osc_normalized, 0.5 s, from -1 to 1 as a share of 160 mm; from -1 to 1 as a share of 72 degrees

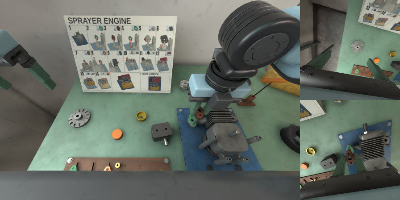R 379 -147 110, 0 -1 -100, -2 -100 1, 28. L 413 320 185, 0 0 -100, 0 -100 0, 110. Base. Head 0 54. Camera 212 0 396, 58 0 -81, 0 -100 0

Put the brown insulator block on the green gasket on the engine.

[-0.002, 0.003, -0.220, 0.004, 0.001, 0.009, 1.00, 0.000, 0.000, 0.000, 0.000, 0.000, 0.000, -1.00, 0.000, 0.000, 0.000, 0.000, 0.000]
